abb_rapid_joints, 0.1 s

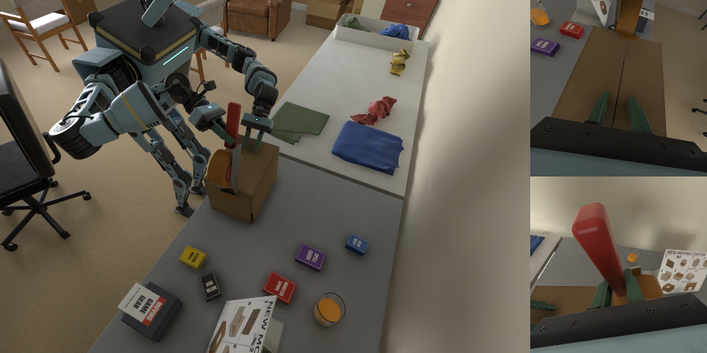R joints 119 65 -79 117 43 -75 39, 599 -352 386, 88 -18 -45, 3 -91 42, 22. L joints 102 -8 -74 48 100 -59 -42, 582 -202 209, 2 -72 -69, -100 -2 0, 34. Torso joints 442. Base. Camera 891 -832 905, -23 59 -78, 92 39 3
T_ROB_R: MoveAbsJ [118.7,64.6,-78.9,117.4,43.0,-75.4,38.5], vmax, fine, tool0;
T_ROB_R: g_MoveTo 21.8;
T_ROB_L: MoveAbsJ [102.3,-7.8,-73.6,48.3,99.6,-59.0,-41.9], vmax, fine, tool0;
T_ROB_L: g_MoveTo 33.9;
Set_torso [442.0];
Set_base [0.0,0.0,0.0];

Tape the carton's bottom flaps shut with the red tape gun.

T_ROB_R: MoveAbsJ [119.0,60.9,-79.9,118.5,39.7,-79.9,38.4], vmax, fine, tool0;
T_ROB_R: g_MoveTo 0.0;
T_ROB_L: MoveAbsJ [102.1,-8.3,-74.1,47.2,99.4,-59.4,-42.2], vmax, fine, tool0;
Set_base [0.0,0.1,0.0];
